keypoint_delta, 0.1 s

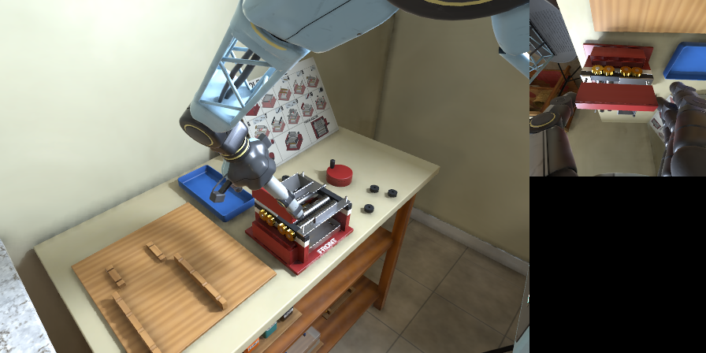R 0 509 632, 35 88 32, -67 0 75, 129, tips 0 -79 176, 30 95 176, 0 73 178, -30 95 176. Base. Camera 697, -2 59 81, 100 3 0

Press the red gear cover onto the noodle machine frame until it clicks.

R500528500490500511509500489t500522503i500500500m500466501r500500500 B500500500
